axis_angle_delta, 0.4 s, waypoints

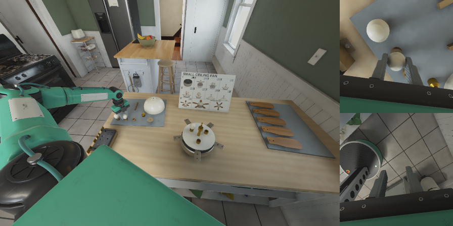R 241 -562 301, 1 0 -100, -2 -100 0, 38. L 463 634 54, 0 0 -100, 98 -18 0, 34. Base. Head 30 45. Camera 122 41 679, 61 35 -71, 50 -87 0

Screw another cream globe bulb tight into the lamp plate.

right position: 0.0 0.0 0.0; rotation: -0.15 0.70 -0.70 0.5
left position: 0.0 0.0 2.0; rotation: 0.51 -0.86 -0.08 0.1; gripper: 3.0
base: 0.0 0.0 -0.1
head: -0.4 0.0
